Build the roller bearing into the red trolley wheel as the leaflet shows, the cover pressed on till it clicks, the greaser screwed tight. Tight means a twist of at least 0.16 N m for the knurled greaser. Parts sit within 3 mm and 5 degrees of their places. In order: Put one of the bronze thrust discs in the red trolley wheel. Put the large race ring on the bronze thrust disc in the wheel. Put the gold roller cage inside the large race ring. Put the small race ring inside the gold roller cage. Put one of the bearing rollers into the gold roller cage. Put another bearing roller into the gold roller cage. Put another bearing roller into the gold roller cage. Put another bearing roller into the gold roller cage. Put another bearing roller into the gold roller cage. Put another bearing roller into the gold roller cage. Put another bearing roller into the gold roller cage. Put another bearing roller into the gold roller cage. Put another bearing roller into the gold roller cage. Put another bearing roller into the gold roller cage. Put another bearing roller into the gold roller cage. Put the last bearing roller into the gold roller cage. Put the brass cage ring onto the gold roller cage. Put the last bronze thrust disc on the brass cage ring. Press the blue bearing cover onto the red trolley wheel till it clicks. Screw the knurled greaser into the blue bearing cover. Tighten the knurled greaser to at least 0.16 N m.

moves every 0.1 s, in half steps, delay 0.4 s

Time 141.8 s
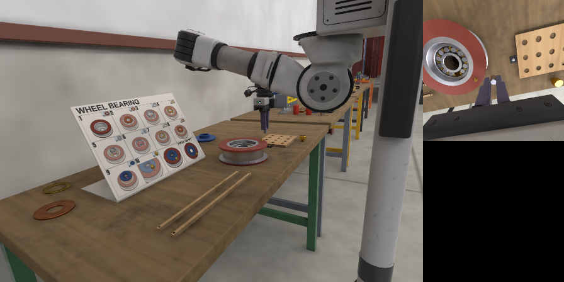C515 R548560497500600501556499583013e485484433

R487526488
R500518500
hold
R500500500
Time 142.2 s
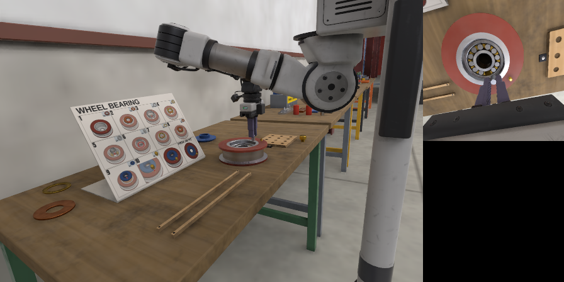C515 R534563481500600501556499583013e478484413

hold
hold
R500502500
R498504500
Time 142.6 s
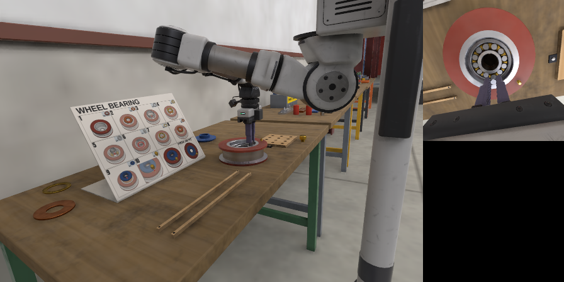C515 R533567480500600500556500583013e477485412

R498508500
R500510500
R500510500
R500510500
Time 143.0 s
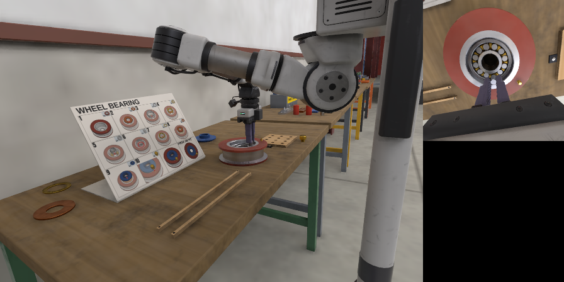C515 R532567480500600500556500583013e477485412

R500512500
R500512500
R500512500
R500510500
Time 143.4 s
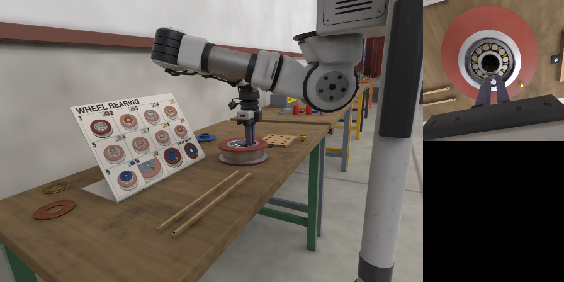C515 R532569480500600500556500583013e476486412

hold
hold
R500500500
hold
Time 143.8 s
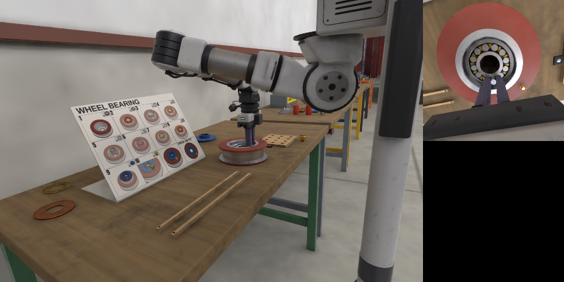C515 R532572480500600500556500583013e476487413

R500500500500500500515
R500500500500500500506
hold
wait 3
R500496500
